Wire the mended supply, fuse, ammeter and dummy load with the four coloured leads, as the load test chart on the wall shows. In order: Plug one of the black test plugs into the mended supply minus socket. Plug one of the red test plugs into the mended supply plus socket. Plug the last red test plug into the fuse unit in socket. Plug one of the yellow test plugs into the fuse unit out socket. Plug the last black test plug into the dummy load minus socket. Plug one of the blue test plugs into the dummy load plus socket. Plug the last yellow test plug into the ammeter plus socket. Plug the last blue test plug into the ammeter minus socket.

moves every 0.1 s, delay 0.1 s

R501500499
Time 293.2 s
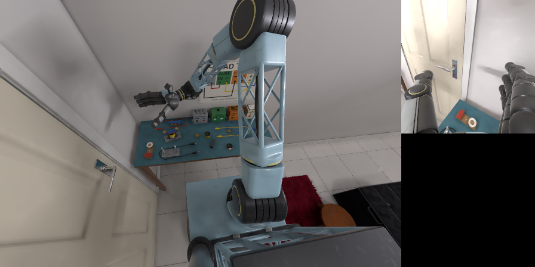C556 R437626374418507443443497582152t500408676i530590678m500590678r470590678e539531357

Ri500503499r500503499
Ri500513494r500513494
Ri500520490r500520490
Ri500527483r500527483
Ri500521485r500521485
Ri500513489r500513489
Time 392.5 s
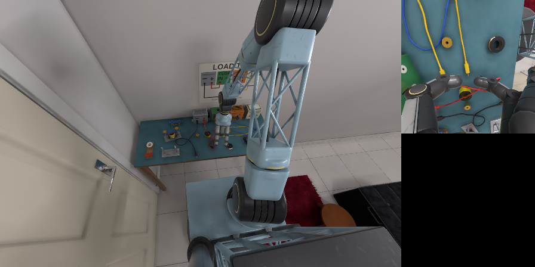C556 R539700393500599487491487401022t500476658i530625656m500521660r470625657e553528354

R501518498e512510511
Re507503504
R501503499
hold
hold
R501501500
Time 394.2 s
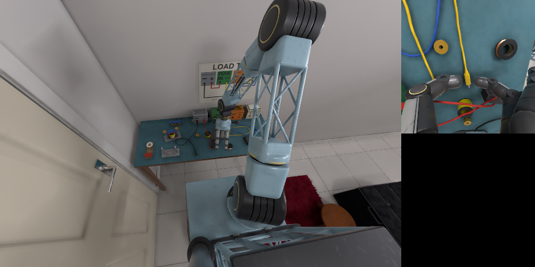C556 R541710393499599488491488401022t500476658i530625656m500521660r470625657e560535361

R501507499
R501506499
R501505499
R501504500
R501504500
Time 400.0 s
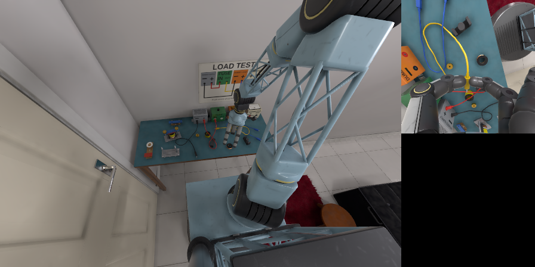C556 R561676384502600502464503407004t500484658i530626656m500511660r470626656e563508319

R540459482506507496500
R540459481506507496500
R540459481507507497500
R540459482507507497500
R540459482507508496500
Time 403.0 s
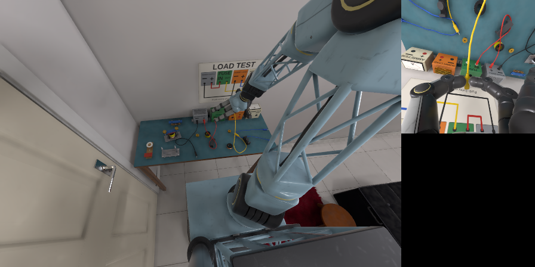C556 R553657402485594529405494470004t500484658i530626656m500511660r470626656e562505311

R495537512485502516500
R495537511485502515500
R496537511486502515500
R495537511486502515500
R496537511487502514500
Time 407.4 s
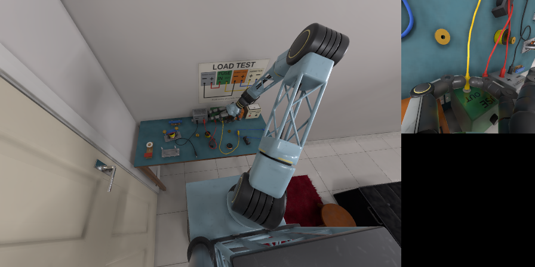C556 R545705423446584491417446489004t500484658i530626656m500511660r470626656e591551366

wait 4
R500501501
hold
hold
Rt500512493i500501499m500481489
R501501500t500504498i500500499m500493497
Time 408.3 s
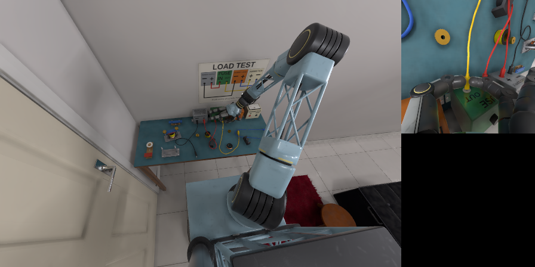C556 R545705423446584491417446489004t500484658i530626655m500511660r470626656e591551366

Rt500499500i500499500m500500501
Rm500501500
R499504497t500499500i500503497
R498508494t500499500m500501499
R499507494t500496500m500503500
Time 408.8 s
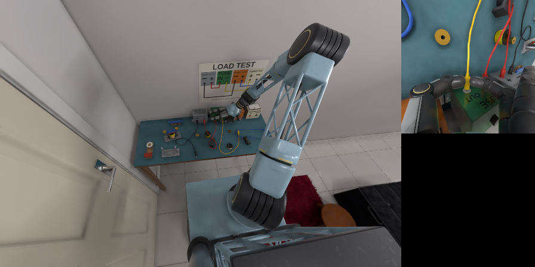C556 R545706422447584491417446489008t500482658i530622660m500514660r470626656e591551366

R500504497t500496500m500503500
Rt500496500
Rt500499500
Rt500502500i500503497r500500501
Rt500506500m500496500r500499501
Rt500506500m500495500
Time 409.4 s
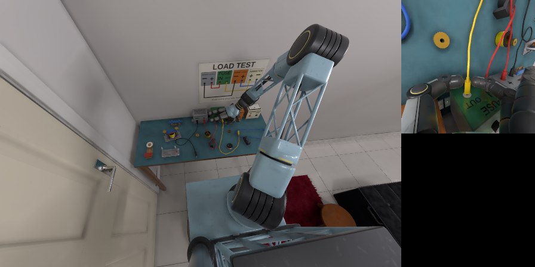C556 R545707421447584491417446489013t500480658i530622659m500516660r470626655e591552366

Rt500505500i500503497m500495500
Rt500502498i500502498m500495497r500501499
Rt500508494i500499500m500486490r500499501
Rt500513491i500496503m500478485r500495504
Rt500514491i500494505m500477485r500492506
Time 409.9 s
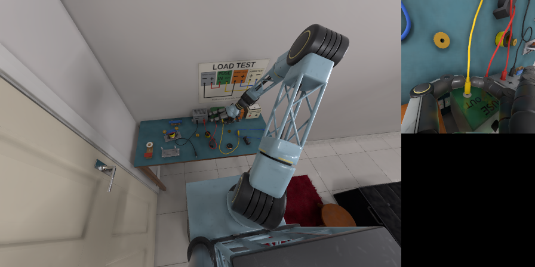C556 R545707421447584491417446489006t500483657i530618663m500513659r470621660e591552366

Rt500514492i500495504m500477486r500491507
Ri500496503m500477486r500492506
Rr500492506
R502501499500500500500i500497502
hold
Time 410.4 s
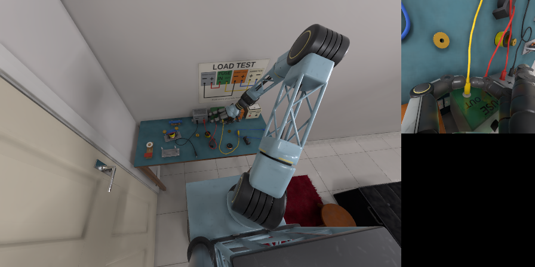C556 R545707421446584491417445489005t500484657i530609670m500512659r470616664e592552366

hold
Ri500507495r500511490
Ri500508494r500513489
Ri500507494r500513488
Ri500507494r500504496
Ri500510492r500499501
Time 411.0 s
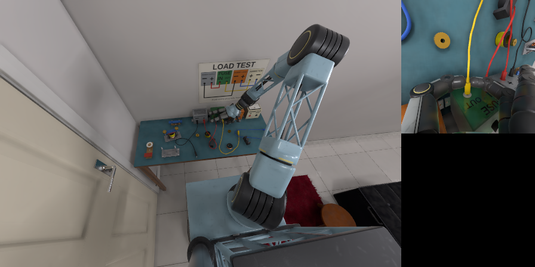C556 R545707421446584491417446489005t500484657i530615665m500512659r470629653e592552366

R501501500i500510492r500497503
Rr500497503
hold
hold
R501500501
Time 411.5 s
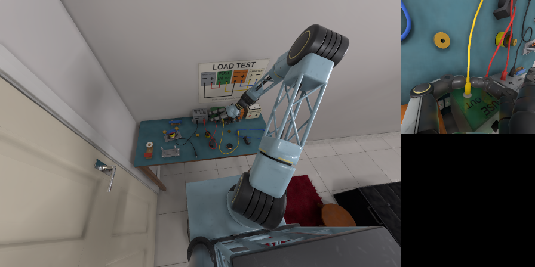C556 R545707421446584491417446489005t500484657i530625656m500512659r470625657e591552366

R500500502
R500500503
R500500504
R501500504
R500500505
R500500506
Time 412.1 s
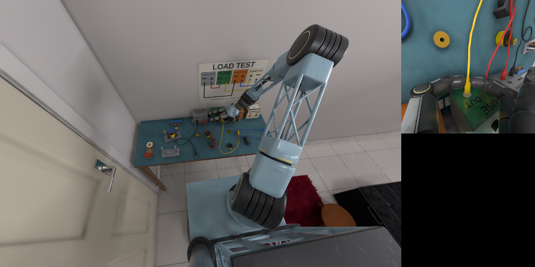C556 R545707422446584491417446489005t500484657i530625656m500512659r470625657e591552367

R500500507
R500500507
R500500507
R500500506
R500500506
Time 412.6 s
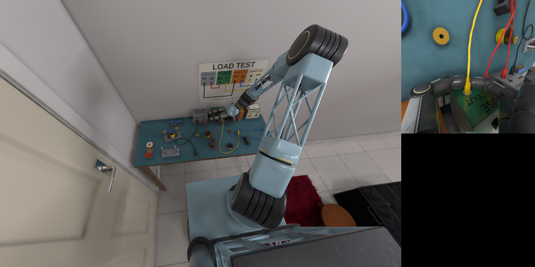C556 R544707423447584492416446490005t500484657i530625656m500512659r470625657e591552367

R500500505
R500500504
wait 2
Rt500507496m500488493
Rt500501500i500501500m500499500
Rt500499500m500500501
Rm500500499
R500501500t500499499i500500501m500500499
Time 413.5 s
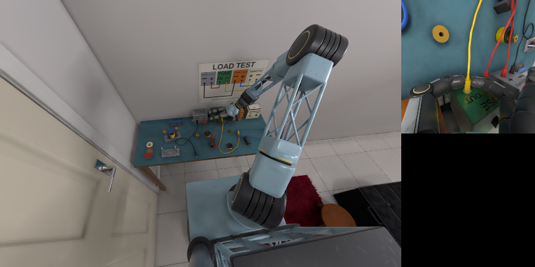C556 R545706424447584492416446489009t500482658i530625656m500514661r470625657e591552367

Rt500499499i500498502m500500499
Rt500495499i500499501m500504499
Rt500491500m500510499
Rt500491500m500510500
Rt500496501i500503497m500506501
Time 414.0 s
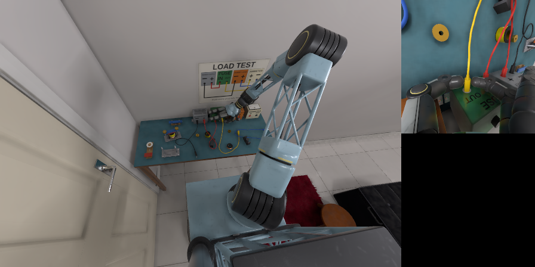C556 R545706424447584492416446489021t500476657i530622659m500520659r470625657e591552367

hold
Ri500504497
Ri500504496
Ri500502498
R503498498
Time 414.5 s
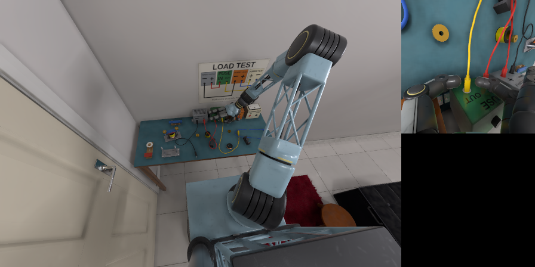C556 R544706424447584491416446489028t500473658i530624657m500524660r470625657e590552367

R507492496
R510484493
R509477490
R506474488500501500500
R504474487501503499500
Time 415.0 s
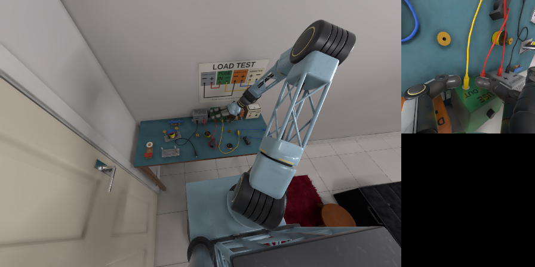C556 R547699421447584491417446489028t500473658i530625657m500524660r470625657e591545361

R500477484503509496500
R495481481507517492500e481457464
R490486479509523489500e474456462
R488492480509525488500e475462465
R489496483509525489500e484472470
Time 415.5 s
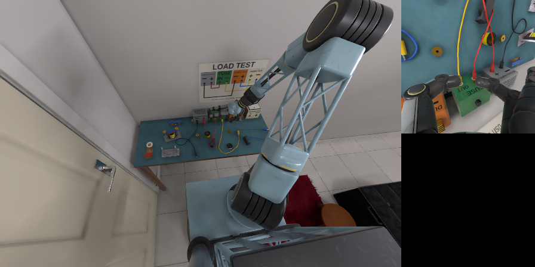C556 R545689413457590512410456507028t500473658i530625657m500524660r470625657e583527345

R490498484509524489500
R490498483509522489500
R488498483508523489500e505494489
R486498481506528492500e487493496
R481499479503532496500e471492502
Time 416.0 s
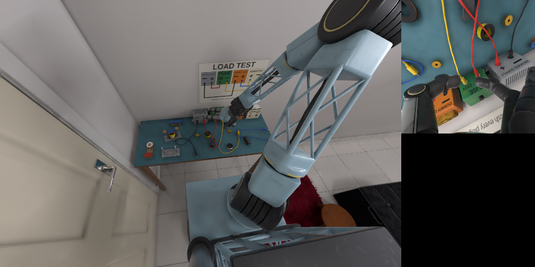C556 R539688406485592538413470540028t500473658i530625657m500524660r470625657e582523339

R479501476499535501500e469493504
R481502476496536505500e473494503
R481502476494536508500e477495501
R480502476493535509500e481496500
R480502476493535509500e484496500
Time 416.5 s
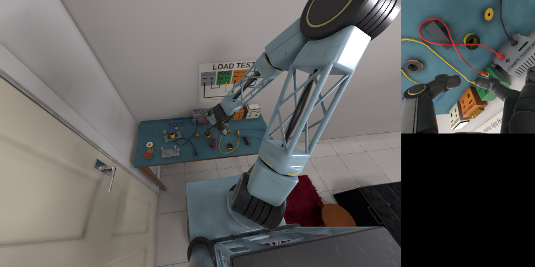C556 R530688394504593536455470584028t500473658i530625657m500524660r470625657e572521342

R481503476494535509500e487498500
R481503476494535509500e489498500
R481503476493535509500e492499500
R481502477493535509500e494498500
R482502477493535509500
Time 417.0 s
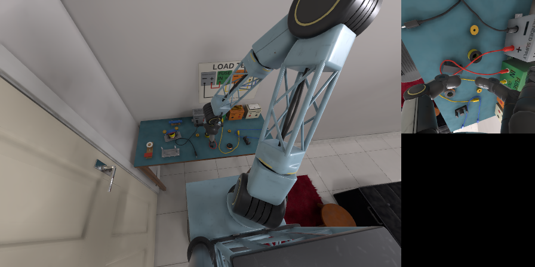C556 R520688382507597522517477596028t500473658i530625657m500524660r470625657e567521343

R482502476494535509500
R482502476494535509500
R482503476494535509500
R482503476494535508500
R482503476495536505500
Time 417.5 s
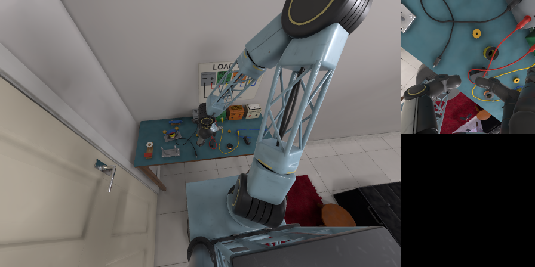C556 R510689370501600509573493568028t500473658i530625657m500524660r470625657e563521343

R481503476496536500500
R481504476497536496500
R481505476498535494500
R484510479498532494500
R487516483498526495500
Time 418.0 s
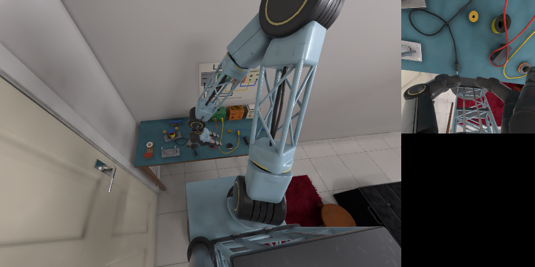C556 R501691358508600502599492512028t500473658i530625657m500524660r470625657e546521344

R491525489499517497500
R496530493500509498500
R499528496
R501521499
R501511500
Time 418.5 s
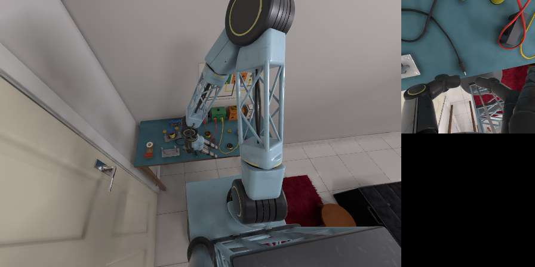C556 R497703354512599498599488490028t500473658i530625657m500524660r470625657e534529353

hold
hold
R501500499
hold
R501502500500501500500
R500503501
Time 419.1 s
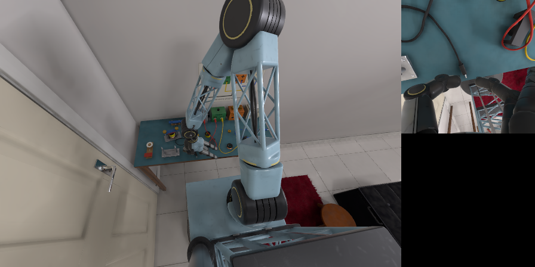C556 R497704355512599499599488490028t500473658i530625657m500524660r470625657e533530354

R499505502500502500500
R498505503500502500500
R498505503500502500500
R499505503500502501500
R499505503500502501500
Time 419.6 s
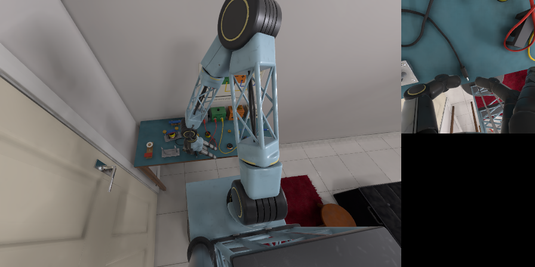C556 R496706356512599498598488487028t500473658i530625657m500524660r470625657e532532356

R499505503500502500500
R499505503500502500500
R498505503501502500500
R499505503501502500500
R499506502500502500500
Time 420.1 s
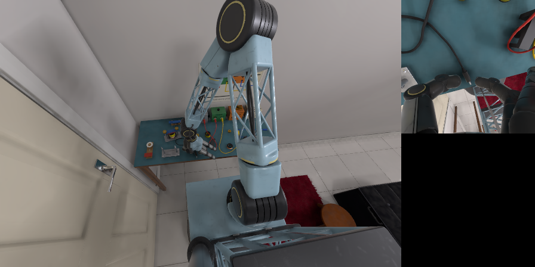C556 R495709358512599498598488483028t500473658i530625657m500524660r470625657e530534358

R500507501
R501507500
R500506499
R500505499
R501505499
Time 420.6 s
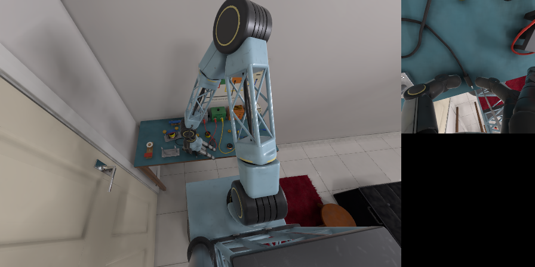C556 R495712359512599497598488482028t500473658i530625657m500524660r470625657e529536360

R501505499
R501505499
R502500499
hold
hold
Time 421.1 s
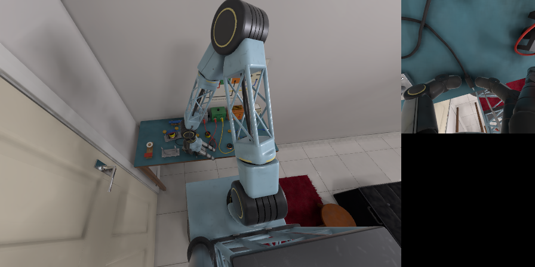C556 R495712359511599497598488482027t500474658i530625657m500524660r470625657e529536360

hold
hold
hold
Rt500503500m500496500
Rt500505500m500495500
Rm500495500
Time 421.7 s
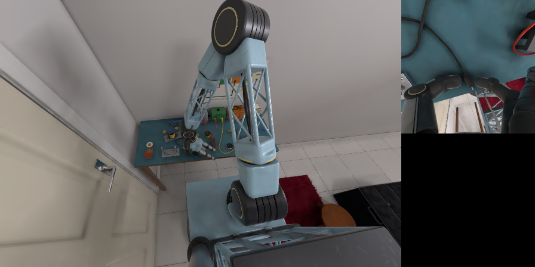C556 R495712359512599497598488482022t500476658i530625657m500521660r470625657e529537360

Rt500504500m500495500
Rt500503500m500495500
Rt500503500m500495500
Rt500504500m500495500
Rt500504500m500495500
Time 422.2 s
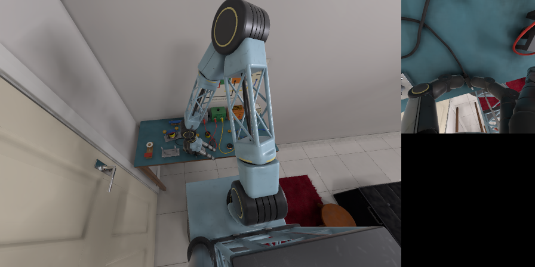C556 R495712359512599497598488482011t500481658i530625657m500514660r470625657e529537360

Rt500501500m500499500
Rt500504497i500497502m500492495r500498502
Rt500510493i500493506m500483489r500495505
Rt500514491i500492506m500477485r500491507
R501502499i500492506m500479486r500492507
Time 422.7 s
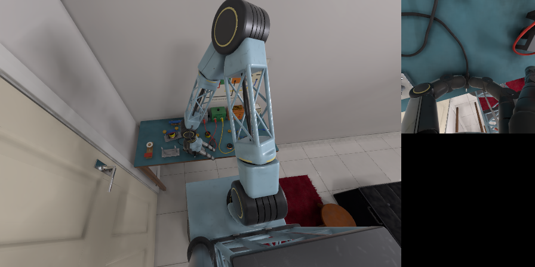C556 R495712359512599497598488482005t500483657i530619662m500511659r470620661e529537360

R501503499t500515491i500492506m500477486r500492506
Ri500492505r500492506
R501504499i500492505r500492505
Ri500492505r500492505
Ri500492505r500493504
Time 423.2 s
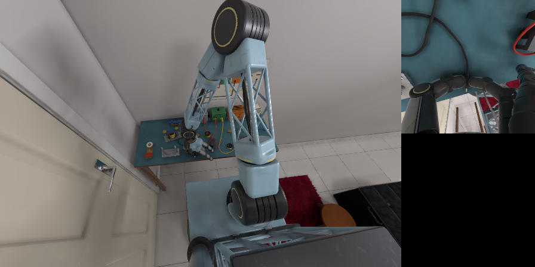C556 R495712359512599497598488482005t500483657i530606670m500511659r470607670e529537361

Ri500492505r500493504
Ri500491504r500494503
hold
Ri500496502r500496502
Rr500496502
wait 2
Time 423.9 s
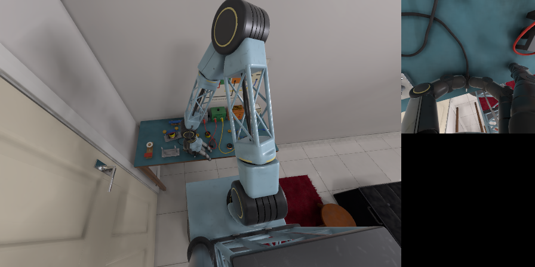C556 R495712359512599497598488482005t500483657i530596676m500511659r470597676e529537361

Ri500514492r500514492
Ri500515492
Ri500515491r500515491
Ri500514490r500514490
Ri500514490r500513490
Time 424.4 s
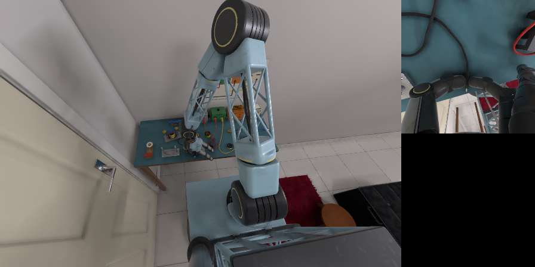C556 R495712359512599497598488482005t500483657i530614666m500511659r470614665e529537361

Ri500512491r500512490
hold
hold
hold
R501495499502497502500
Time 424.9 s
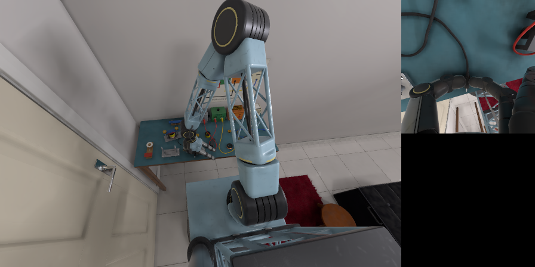C556 R495712359512599497598488482005t500483657i530624658m500511659r470626656e529537361

R502485499503493505500
R502473500505488506500
R503466502507484505500
R504462510508480507500
R507462520509477510500
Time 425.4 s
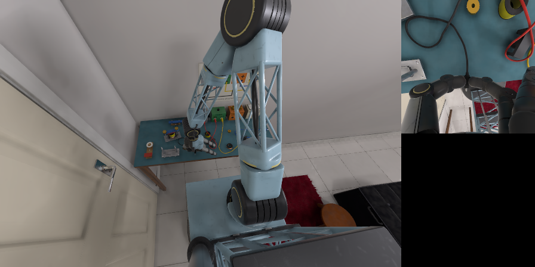C556 R495699360502600508600498504004t500483658i530623658m500511660r470626656e536523346

R511463532510474511500
R512466536512472510500
R509472532511477508500
R507480525510483505500
R506484521509487504500e510490480
